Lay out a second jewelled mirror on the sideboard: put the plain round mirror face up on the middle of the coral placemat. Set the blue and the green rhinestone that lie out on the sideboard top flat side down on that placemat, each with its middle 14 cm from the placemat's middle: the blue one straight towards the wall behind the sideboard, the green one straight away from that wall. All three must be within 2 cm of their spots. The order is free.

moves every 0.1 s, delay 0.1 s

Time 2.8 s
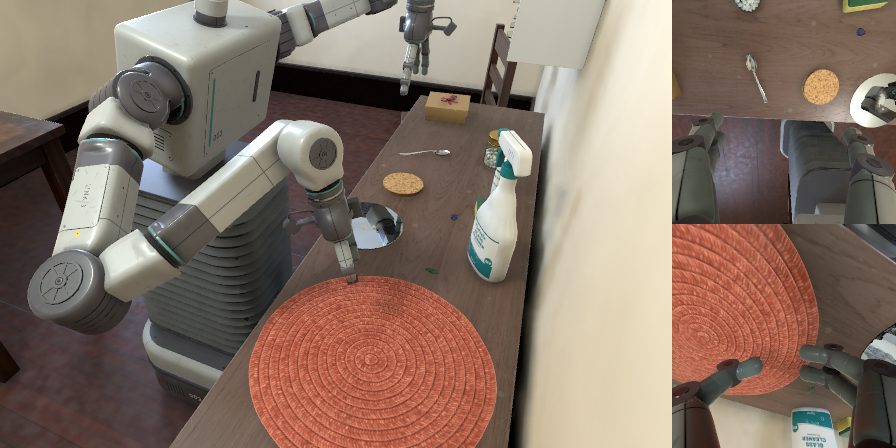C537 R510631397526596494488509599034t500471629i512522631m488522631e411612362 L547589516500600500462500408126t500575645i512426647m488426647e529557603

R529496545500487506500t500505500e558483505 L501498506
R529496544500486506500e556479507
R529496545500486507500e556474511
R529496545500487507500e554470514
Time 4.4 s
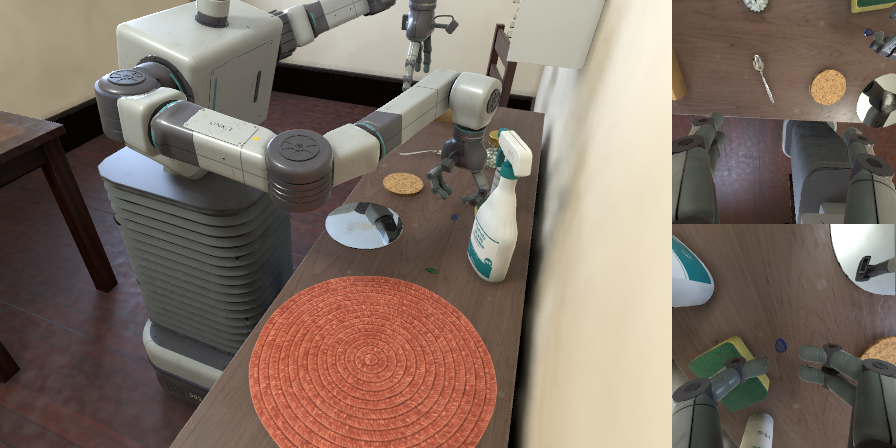C537 R567636454499600500421499561027t500477630i512522631m488522631e485586402 L549589519500600500462500408126t500575645i512426647m488426647e527558606

hold
R499499499500500499500
hold
hold
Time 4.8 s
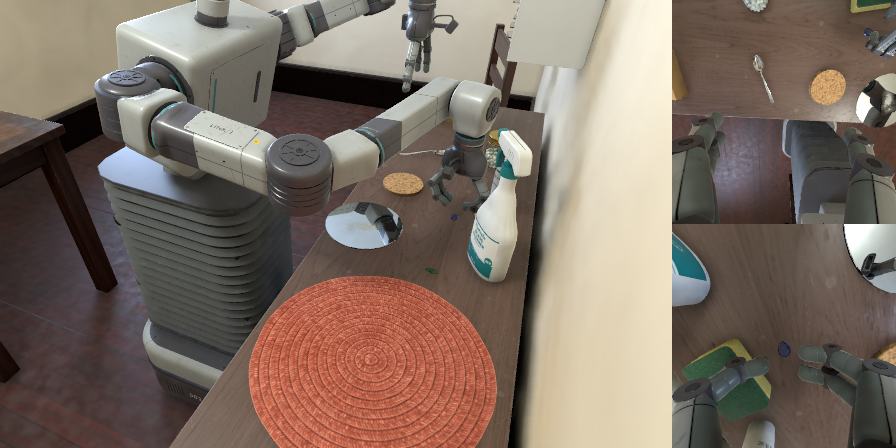C537 R568639453500600500421500561027t500477630i512522631m488522631e485588402 L548588519500600500462500408126t500575645i512426647m488426647e527558606

hold
L498498499
R497497499 L497497498
R497497499
hold
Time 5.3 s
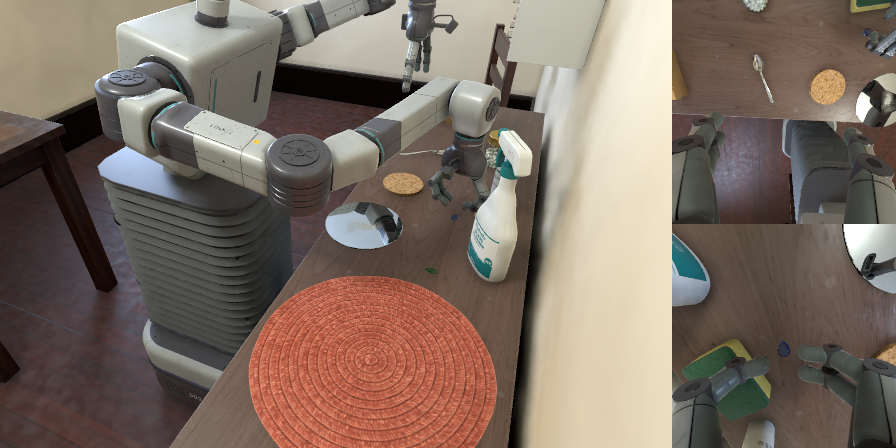C537 R567638453500600500421500561027t500477630i512522631m488522631e485588402 L548588519500600500462500408126t500575645i512426647m488426647e527558606

hold
R499503500500505500500
R499508501500509500500
R499511502500511500500
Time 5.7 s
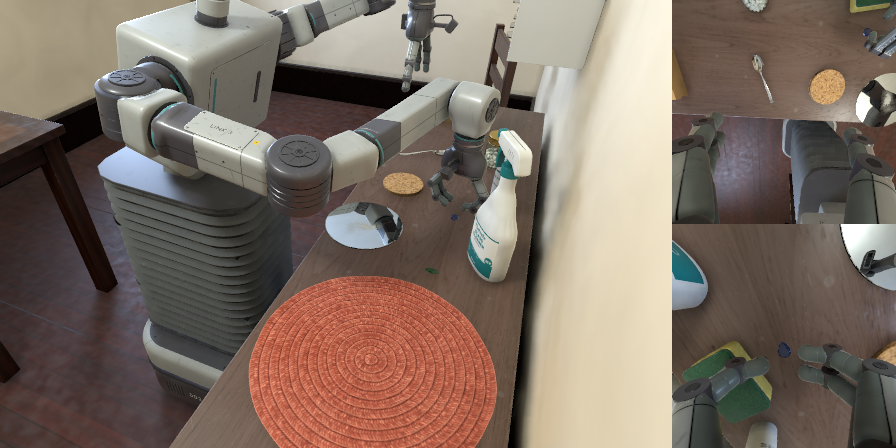C537 R567640453500600500424500565027t500477630i512522631m488522631e485588402 L548588519500600500462500408126t500575645i512426647m488426647e527558606

R499512502500513500500
R499513501500512499500
R499512501500509499500e500504503
R499509500
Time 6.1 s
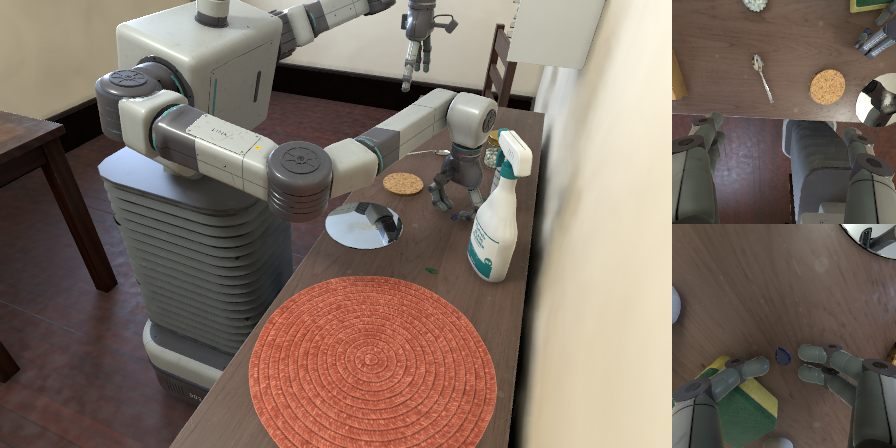C537 R567645454500600500436500577027t500477630i512522631m488522631e485592403 L548588519500600500462500408126t500575645i512426647m488426647e527558606

R499506500
R498504500
Ri500501500m500501500
hold
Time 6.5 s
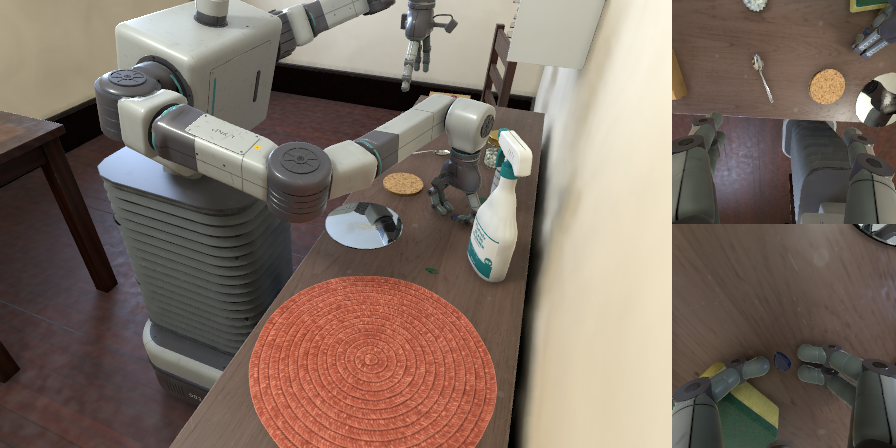C537 R568648455501600500438500578027t500477629i512521630m488521630e485592403 L548588519500600500462500408126t500575645i512426647m488426647e527558606

hold
Rt500504501i500496501m500496501
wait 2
Rt500503500i500495500m500495500
Rt500503500i500495500m500495500
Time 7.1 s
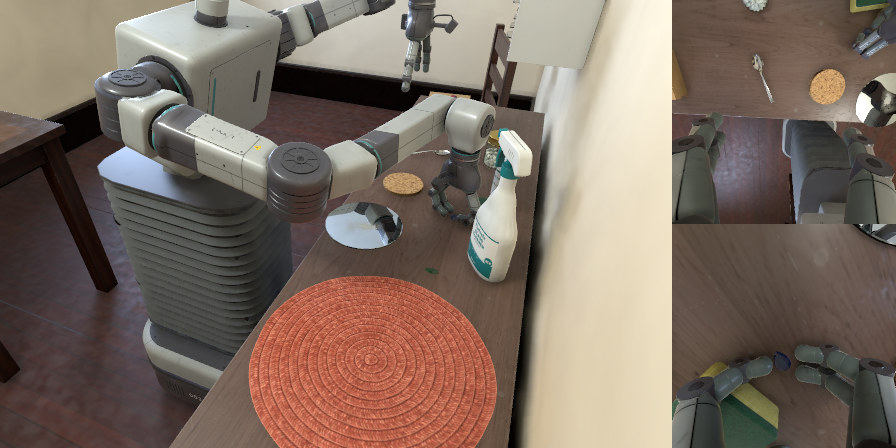C537 R568648455501600500438500578020t500481629i512518630m488518630e485592403 L548588519500600500462500408126t500575645i512426647m488426647e527558606

Rm500495500
Rt500503501i500496501m500496501
Rt500503501i500496501m500496501
Rt500503501i500496501m500496501
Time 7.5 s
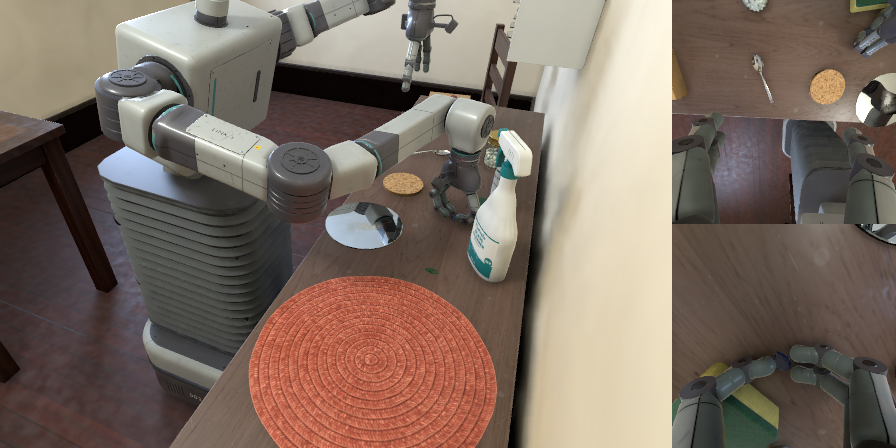C537 R568648455501600500438500578013t500483629i512513630m488513630e485592403 L548588519500600500462500408126t500575645i512426647m488426647e527558606

Rt500504500i500495500m500495500
Rt500499500i500495500m500499500
Ri500495500
Rt500501499i500500499
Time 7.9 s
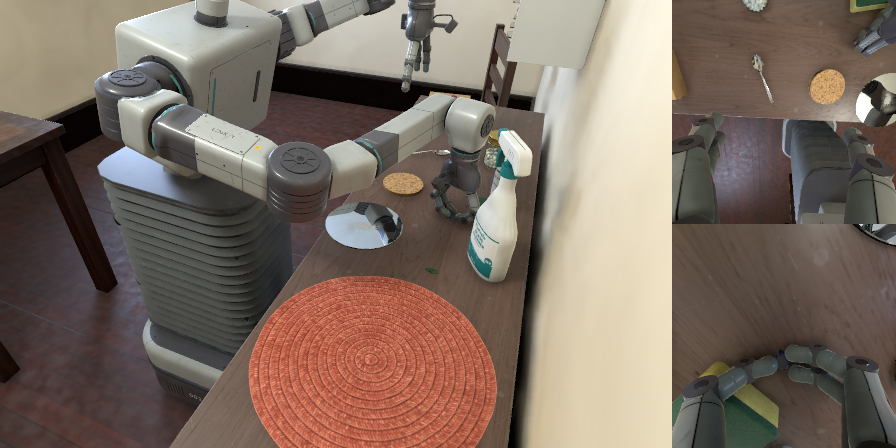C537 R568647455501600500438500578008t500485630i512509631m488512631e485592403 L548588519500600500462500408126t500575645i512426647m488426647e527558606

Rt500503499i500500499m500498499
R499500498
R498497499
R498494499i500499500
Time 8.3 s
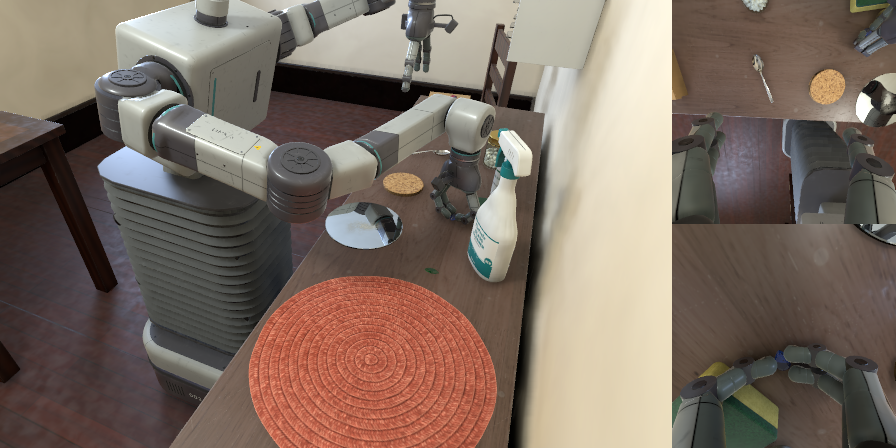C537 R568648455501600500438500578008t500485629i512508630m488512630e485592403 L548588519500600500462500408126t500575645i512426647m488426647e527558606

R499490499
R499488500
R498489500
R498491500
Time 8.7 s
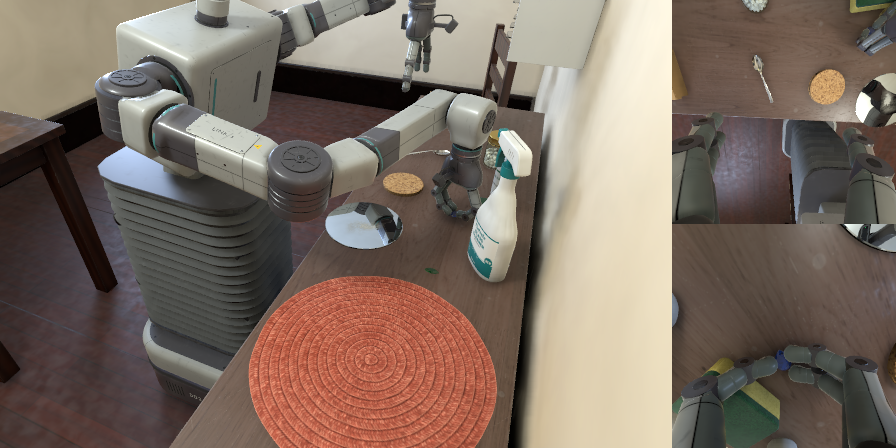C537 R568645454500600500438500578008t500485630i512508630m488512631e485591403 L548588519500600500462500408126t500575645i512426647m488426647e527558606

hold
hold
hold
R490498494500502500500
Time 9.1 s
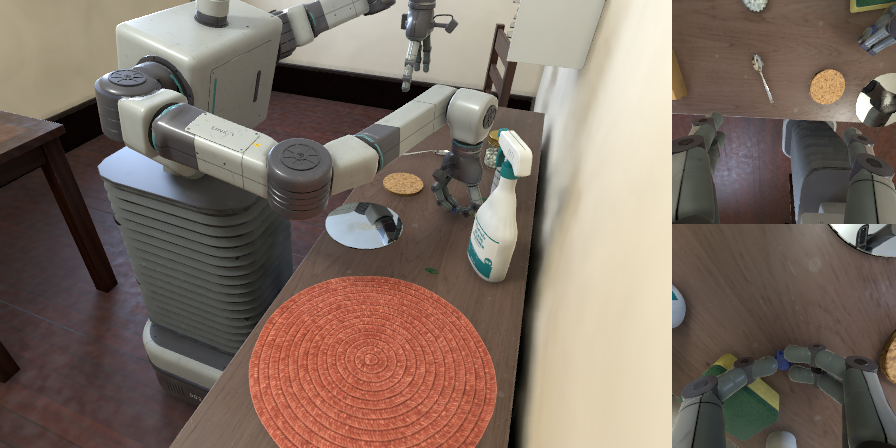C537 R568643455500600500437500578008t500485630i512508630m488512631e485590403 L548588519500600500462500408126t500575645i512426647m488426647e527558606

R481497488500505500500
R470495480500507500500
R462494475501508500500
R456494472501510501500e471503460
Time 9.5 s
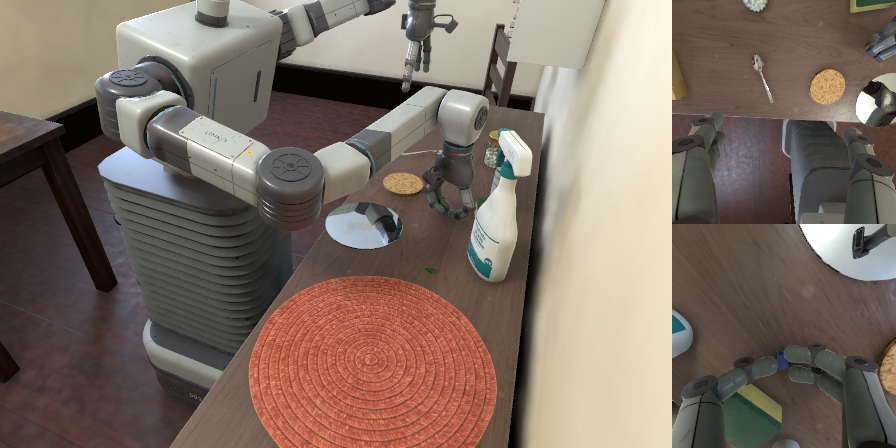C537 R561642450501600500442501582008t500485630i512508630m488512631e481592395 L548588519500600500462500408126t500575645i512426647m488426647e527558606

R454494470500511501500
R457494466500511501500
R462494462500511501500
R469495455500512501500
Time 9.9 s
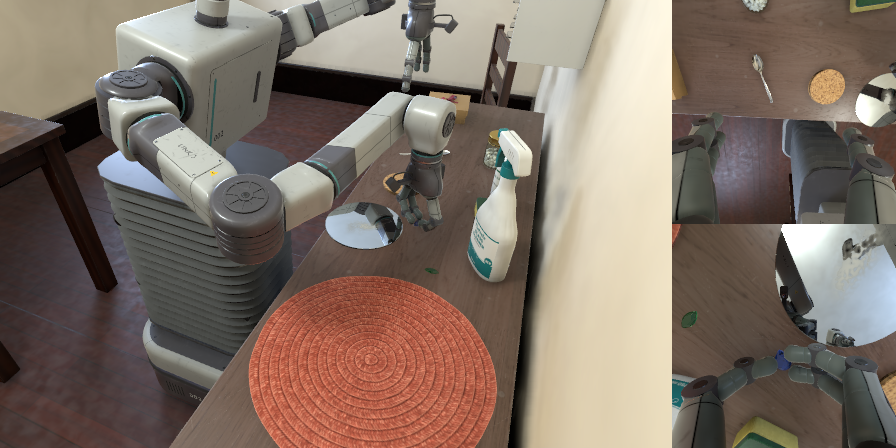C537 R543640437501600500455500590008t500485630i512508630m488512631e466593378 L548588519500600500462500408126t500575645i512426647m488426647e527558606

R478496451500513501500
R488497448500512501500
R497497446500512500500e477493485
R505498447500511500500
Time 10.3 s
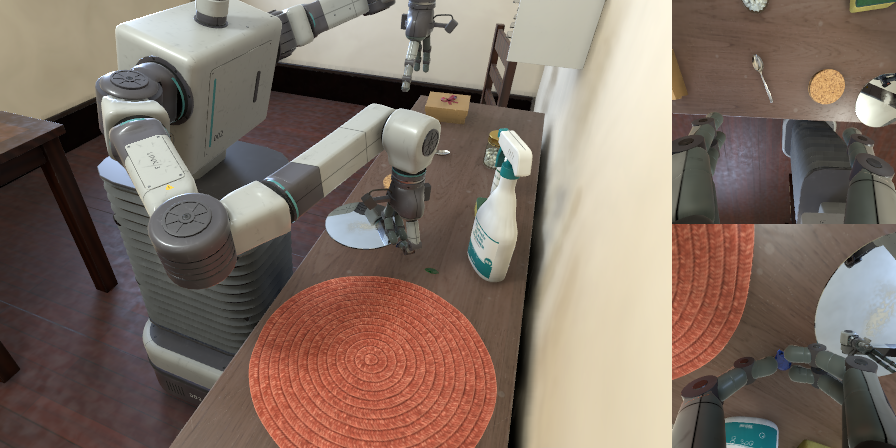C537 R533639417500600500472500596008t500485630i512508630m488512631e451593366 L548588519500600500462500408126t500575645i512426647m488426647e527558606

R509498446500511500500
R511499447500510500500
R511499448499510500500
R511499447499511500500
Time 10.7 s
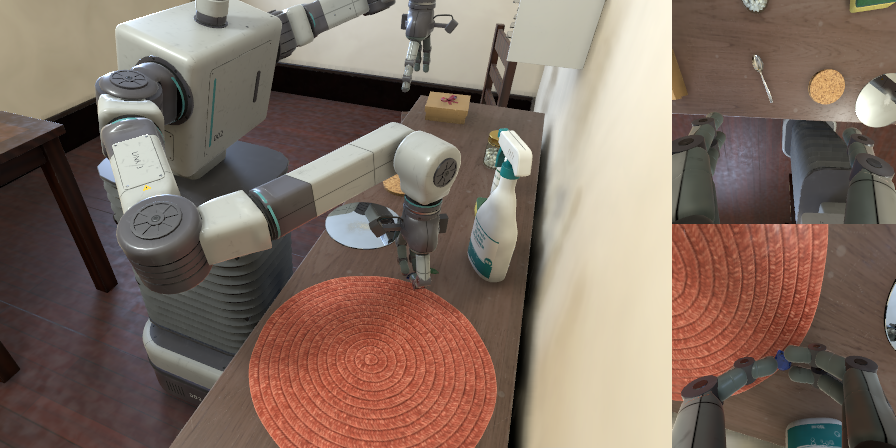C537 R536638394500600501488499599008t500485630i512508630m488512631e445590363 L548588519500600500462500408126t500575645i512426647m488426647e527558606

R511498448499511500500
R511498448500510500500e506495502
R510499449500510499500e509494503
R510499447499511499500
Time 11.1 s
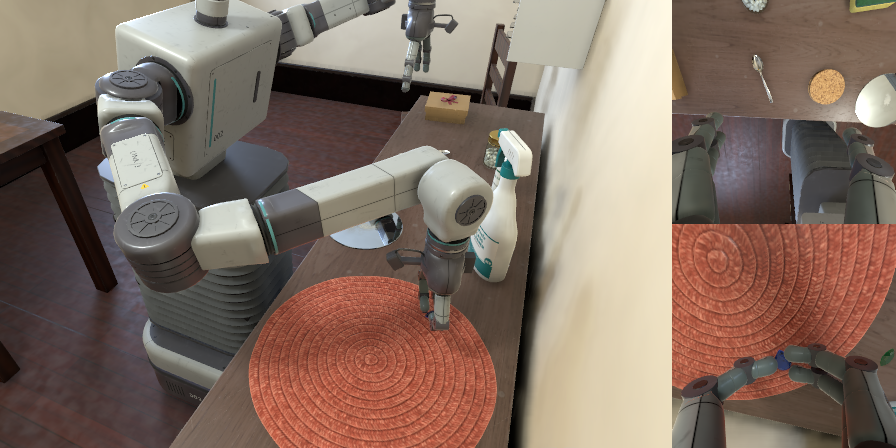C537 R541638372499600501504499600008t500485630i512508630m488512631e445589363 L548588518500600500462500408126t500575645i512426647m488426647e527558606

R510499451499510500500
R509503457499508500500
R507507466499506499500
R503513482499504499500
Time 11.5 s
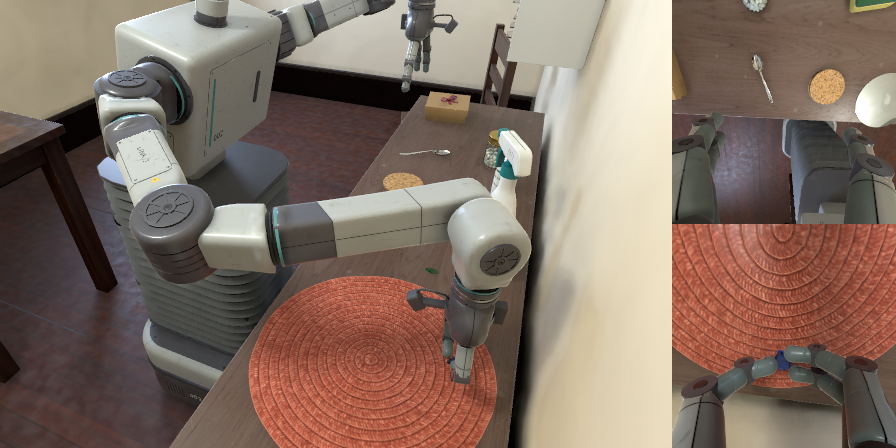C537 R546639350499600501518499598008t500485630i512508630m488512631e450587365 L548588518500600500462500408126t500575645i512426647m488426647e527558606

R500516494
R499513500
R499508501
hold
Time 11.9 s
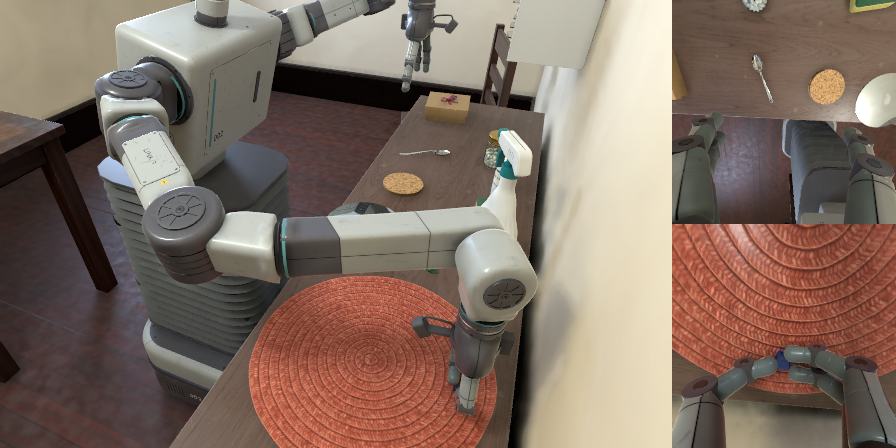C537 R547646345500600500522500598008t500485630i512508630m488512631e452589366 L548588518500600500462500408126t500575645i512426647m488426647e527558606

hold
hold
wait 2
R499498502
hold
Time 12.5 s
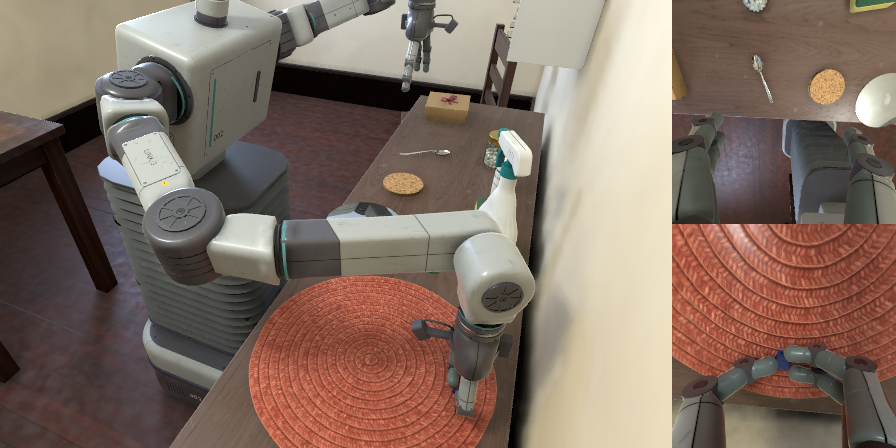C537 R547647345500600500522500598008t500485630i512508630m488512631e452590367 L548588519500600500462500408126t500575645i512426647m488426647e527558606

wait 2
Rt500501499i500501500m500499499
Rt500495501i500508500m500506500
Rt500489500i500513500m500513500
Rt500486501i500518500m500516500
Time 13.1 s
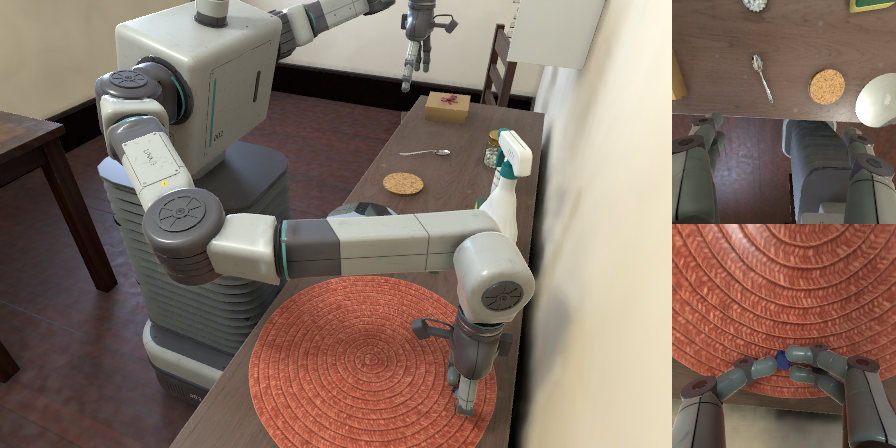C537 R547647345500600500522500598012t500483630i512512630m488514631e452590366 L548588518500600500462500408126t500575645i512426647m488426647e527558606

hold
Ri500509500
hold
hold
